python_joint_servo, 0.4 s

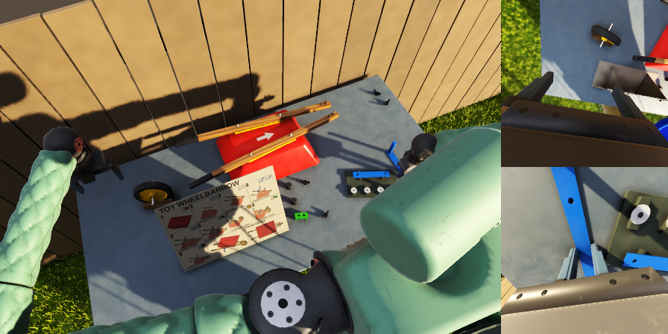R joints 49 79 -95 122 -124 57 53, 447 -456 14, 0 0 -100, 0 100 0, 25. L joints 86 85 -85 110 90 -91 25, 628 601 404, 0 0 -100, 0 -100 0, 110. Torso joints 793. Base. Camera -5 283 1303, 49 -11 -87, -35 -93 -8
right.servo_j([0.859, 1.382, -1.661, 2.122, -2.172, 0.998, 0.923])
right.gripper.move(0.025)
left.servo_j([1.508, 1.485, -1.479, 1.923, 1.573, -1.597, 0.438])
left.gripper.move(0.110)
torso.move(0.793)
base.move(0.000, 0.000, 0.000)

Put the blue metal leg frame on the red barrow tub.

right.servo_j([0.861, 1.387, -1.658, 2.129, -2.167, 1.003, 0.920])
right.gripper.move(0.000)
